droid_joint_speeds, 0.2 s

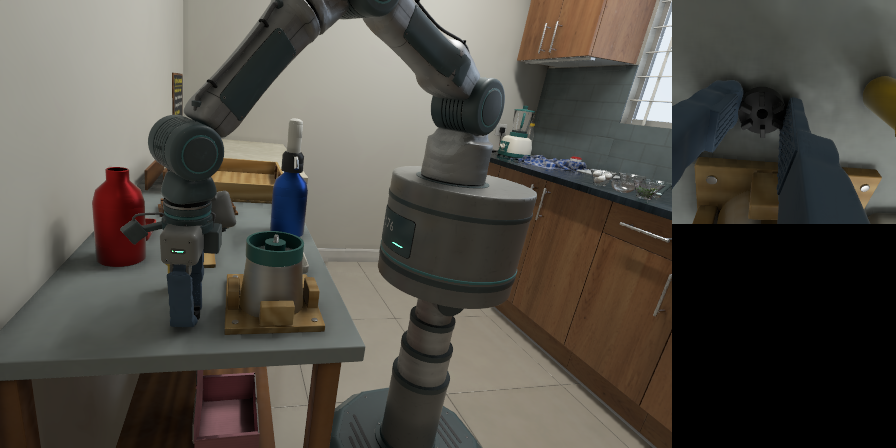R joints -22 61 79 -6 43 -141, 629 216 834, -2 -9 -100, -22 -97 9, 34. Torso joints 255. Base. Camera 633 806 1171, -35 -89 -31, -94 33 12

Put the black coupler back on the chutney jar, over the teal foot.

[0.00, -0.22, 0.10, 0.00, 0.12, -0.10, 0.69, 0.000, 0.000, 0.000, 0.00]
